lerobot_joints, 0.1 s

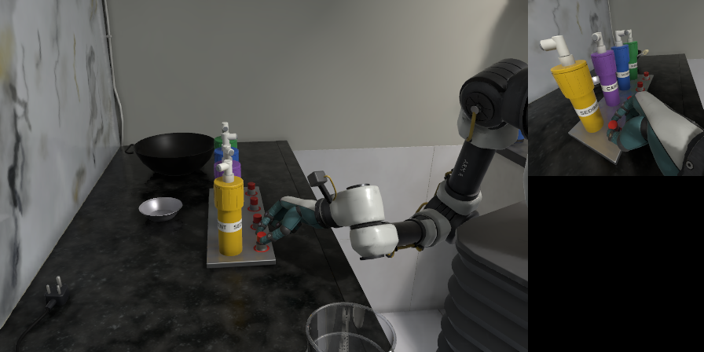R joints -16 19 127 -42 -83 124, 357 -426 47, 70 -27 -67, -23 -96 14, 5, tips 16 33 124, 17 62 125, 7 45 63, -10 43 56, -22 42 51. Torso joints 323. Base. Camera 754 270 503, -46 -81 -37, -87 50 0
{"j1.pos": -16.2, "j2.pos": 18.7, "j3.pos": 126.8, "j4.pos": -41.6, "j5.pos": -83.2, "j6.pos": 123.6, "grip.pos": 5, "thumb_x.pos": 15.6, "thumb_y.pos": 33.0, "thumb_z.pos": 123.7, "index_x.pos": 16.9, "index_y.pos": 61.8, "index_z.pos": 125.4, "middle_x.pos": 6.7, "middle_y.pos": 44.6, "middle_z.pos": 62.9, "ring_x.pos": -10.1, "ring_y.pos": 43.2, "ring_z.pos": 55.9, "little_x.pos": -21.8, "little_y.pos": 42.3, "little_z.pos": 50.8, "t1.pos": 322.6, "forward.pos": 0.0, "left.pos": 0.0, "turn_left.pos": 0.0}

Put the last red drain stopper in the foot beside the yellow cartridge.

{"j1.pos": -17.9, "j2.pos": 24.9, "j3.pos": 129.6, "j4.pos": -31.9, "j5.pos": -86.5, "j6.pos": 129.7, "grip.pos": 0, "thumb_x.pos": 17.3, "thumb_y.pos": 49.1, "thumb_z.pos": 118.5, "index_x.pos": 18.6, "index_y.pos": 44.5, "index_z.pos": 119.1, "middle_x.pos": 6.6, "middle_y.pos": 44.7, "middle_z.pos": 63.7, "ring_x.pos": -10.2, "ring_y.pos": 43.4, "ring_z.pos": 55.7, "little_x.pos": -21.4, "little_y.pos": 42.3, "little_z.pos": 50.7, "t1.pos": 322.6, "forward.pos": -0.1, "left.pos": 0.1, "turn_left.pos": 0.0}
